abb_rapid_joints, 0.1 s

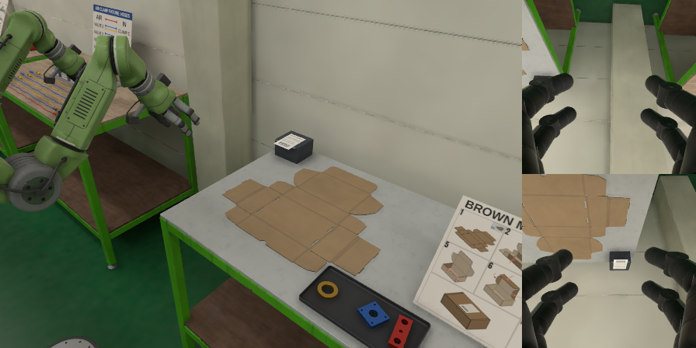R joints 2 -29 72 95 47 -128 -46, 521 -210 1181, 59 0 -81, 0 100 0, 66, tips 18 -41 147, 18 41 147, -18 41 147, -18 -40 147. L joints 2 -38 85 86 42 -119 -52, 521 210 1180, 59 0 -81, 0 100 0, 66, tips 18 41 147, 18 -41 146, -18 -41 146, -18 41 146. Torso joints 841. Base. Camera -44 -964 1614, 64 54 -54, 65 -76 0
T_ROB_R: MoveAbsJ [2.3,-28.7,72.1,94.5,46.9,-127.8,-46.1], vmax, fine, tool0;
T_ROB_R: g_MoveTo 65.9;
T_ROB_R: Set_thumb [18.4,-40.9,146.6];
T_ROB_R: Set_index [18.4,41.0,146.6];
T_ROB_R: Set_middle [-18.4,41.0,146.6];
T_ROB_R: Set_ring [-18.4,-40.4,146.9];
T_ROB_L: MoveAbsJ [2.5,-38.3,84.6,86.1,41.7,-118.8,-51.5], vmax, fine, tool0;
T_ROB_L: g_MoveTo 65.8;
T_ROB_L: Set_thumb [18.4,40.9,146.6];
T_ROB_L: Set_index [18.4,-40.9,146.5];
T_ROB_L: Set_middle [-18.4,-40.9,146.5];
T_ROB_L: Set_ring [-18.4,41.0,146.5];
Set_torso [841.2];
Set_base [0.0,0.0,0.0];

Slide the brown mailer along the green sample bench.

T_ROB_R: MoveAbsJ [2.4,-28.6,72.1,94.5,46.9,-127.7,-46.1], vmax, fine, tool0;
T_ROB_R: g_MoveTo 65.7;
T_ROB_R: Set_thumb [18.4,-41.0,146.6];
T_ROB_R: Set_index [18.4,40.6,147.0];
T_ROB_R: Set_middle [-18.4,40.6,147.0];
T_ROB_R: Set_ring [-18.4,-40.8,146.9];
T_ROB_L: MoveAbsJ [2.4,-38.3,84.6,86.0,41.7,-118.8,-51.5], vmax, fine, tool0;
T_ROB_L: g_MoveTo 66.0;
T_ROB_L: Set_thumb [18.4,40.8,146.6];
T_ROB_L: Set_index [18.4,-40.7,146.6];
T_ROB_L: Set_middle [-18.4,-40.7,146.6];
T_ROB_L: Set_ring [-18.4,40.5,146.6];
Set_base [0.0,-1.1,0.0];
